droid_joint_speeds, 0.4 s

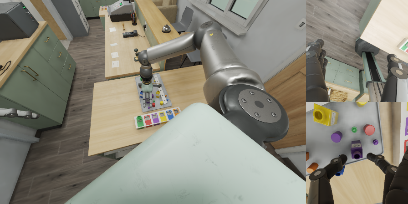R joints 93 49 -117 100 -66 0 -4, 498 -298 952, -3 2 -100, -80 60 4, 41, tips 0 -30 145, 23 101 131, 0 28 147, -23 99 132. L joints 143 41 -131 110 -75 34 -121, 491 269 1253, 0 0 -100, 0 -100 0, 126, tips 0 76 145, 23 -74 147, 0 -74 147, -23 -74 147. Torso joints 868. Base. Head -38 57. Camera 111 -43 1582, 43 -34 -84, -62 -79 0

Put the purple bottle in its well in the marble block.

[-0.04, -0.02, 0.00, -0.02, 0.03, -0.02, -0.01, 0.67, 0.000, 0.000, 0.000, 0.000, 0.000, 0.000, 0.000, 0.000, 0.000, 0.000, 0.002, -0.004, 0.00, 0.00, 0.00, 0.00, 0.00, 0.00, 0.00, 0.00, 0.000, 0.000, 0.000, 0.000, 0.000, 0.000, 0.000, 0.000, 0.000, 0.000, 0.000, 0.000, 0.000, 0.000, 0.000, 0.000, 0.00, 0.00]
